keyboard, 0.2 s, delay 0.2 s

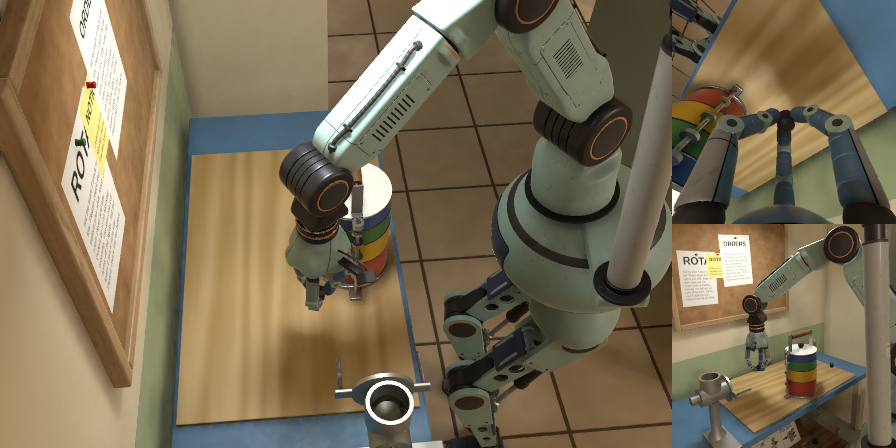R -26 945 664, 0 100 0, -94 0 -33, 14, tips 0 -14 146, 15 9 146, -13 7 146. Base. Camera 1095, 0 76 65, 100 0 0

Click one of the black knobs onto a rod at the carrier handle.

> d20 r39 w27 q5 x14
